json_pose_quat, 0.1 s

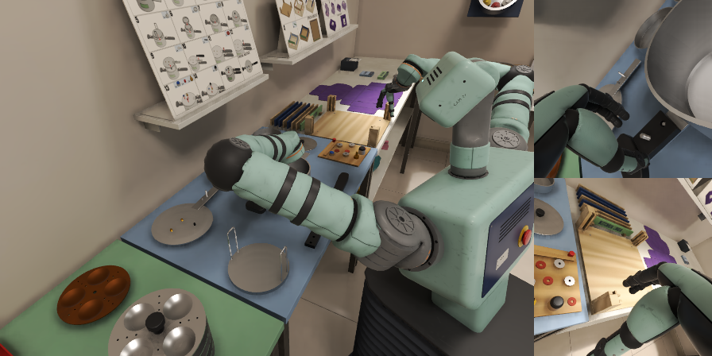R 536 -391 216, -1 1 -100, 90 -43 -1, 81, tips 13 -10 103, 18 89 104, 3 90 105. L 526 215 126, -2 5 -100, -91 -41 0, 44, tips 12 -11 105, 17 -67 105, 3 -68 105. Base. Camera -109 621 685, 68 -47 -56, -59 -80 -5
{"right": {"position": [0.536, -0.391, 0.216], "rotation": [0.004, -0.845, -0.535, 0.001], "gripper": 0.081, "thumb": [0.013, -0.010, 0.103], "index": [0.018, 0.089, 0.104], "middle": [0.003, 0.090, 0.105]}, "left": {"position": [0.526, 0.215, 0.126], "rotation": [0.014, -0.840, 0.542, 0.020], "gripper": 0.044, "thumb": [0.012, -0.011, 0.105], "index": [0.017, -0.067, 0.105], "middle": [0.003, -0.068, 0.105]}, "base": [0.000, 0.000, 0.000]}

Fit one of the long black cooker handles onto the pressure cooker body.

{"right": {"position": [0.537, -0.391, 0.216]}, "left": {"position": [0.528, 0.236, 0.144], "rotation": [0.014, -0.840, 0.542, 0.021]}}
